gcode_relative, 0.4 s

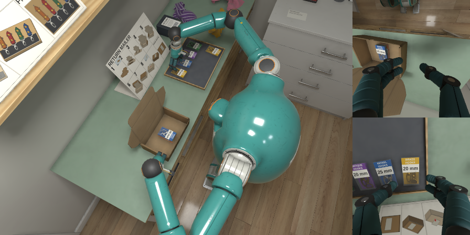R 506 -296 941, -2 0 -100, 7 100 0, 60, tips 0 -39 145, 12 38 146, -12 37 146. L 311 312 1018, 16 -26 -95, 1 97 -26, 35, tips 0 26 146, 12 -25 147, -12 -25 147. Base. Camera 77 483 2032, 23 -37 -90, -90 -43 -5

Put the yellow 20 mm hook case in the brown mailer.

T1 G91 G1 X-2.8 Y-3.8 Z-56.6 A0.0 B-0.1 C-0.5 S59.8
T2 G91 G1 X0.0 Y0.0 Z0.0 A0.0 B0.0 C0.0 S34.7
